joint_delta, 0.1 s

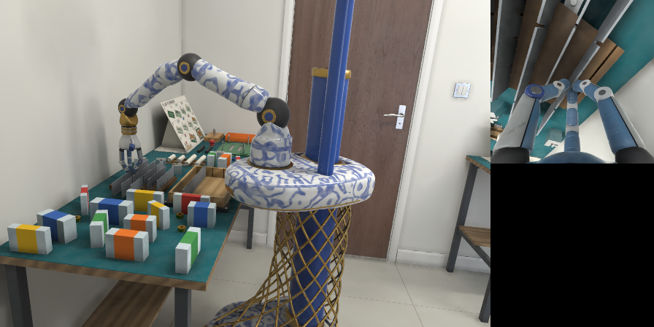R joints 47 60 -2 67 2 52 -15, 452 -437 863, -1 0 -100, 82 -57 -1, 4, tips 0 -13 147, 7 4 148, -8 5 147. Torso joints 590. Base. Camera 709 1070 1342, -44 -85 -28, -89 45 5

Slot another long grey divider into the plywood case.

R499471499507500522500496t500515492i486491488m516490489
